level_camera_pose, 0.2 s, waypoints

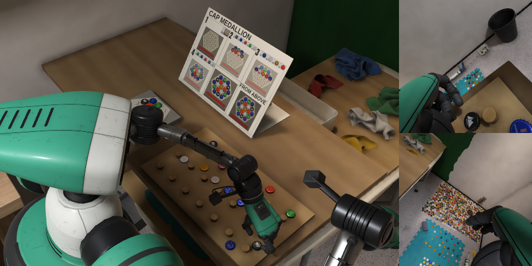R 297 689 410, 0 100 0, 82 0 57, 96, tips 15 -12 123, 21 106 124, 4 106 125, -13 107 122, -28 104 102. L 156 1026 629, -2 100 2, -59 -3 81, 24, tips 16 -20 106, 17 -74 108, 6 -43 74, -10 -40 66, -21 -39 60. Base. Camera 1914, 0 70 71, 100 0 0
R574672352500600500582500557096t500500500i500500500m500500500r500500500l500500500 L539756407498600502441497581024t500500500i500500500m500500500r500500500l500500500 B500500500

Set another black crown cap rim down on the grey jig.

L539757407498600502441498581024r500500499
